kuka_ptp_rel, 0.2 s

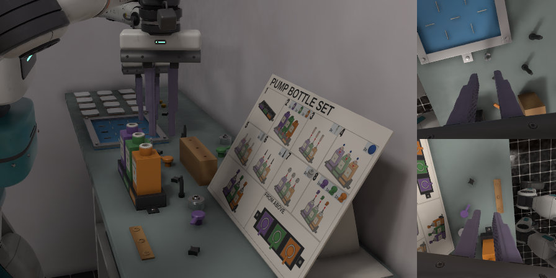R joints 127 54 -105 112 -64 96 -25, 390 -240 229, 0 0 -100, -99 14 0, 21. L joints 110 59 -108 117 -82 85 -31, 401 262 102, 0 0 -100, 100 5 0, 27. Torso joints 327. Base. Camera 307 -1092 509, 18 93 -33, 98 -18 2

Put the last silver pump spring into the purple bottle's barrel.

R: PTP_REL {A1 -0.02, A2 -0.01, A3 -0.01, A4 0.05, A5 -0.02, A6 -0.04, A7 0.05}
L: PTP_REL {A1 -3.68, A2 2.31, A3 -2.00, A4 -1.02, A5 -3.82, A6 -3.47, A7 3.50}
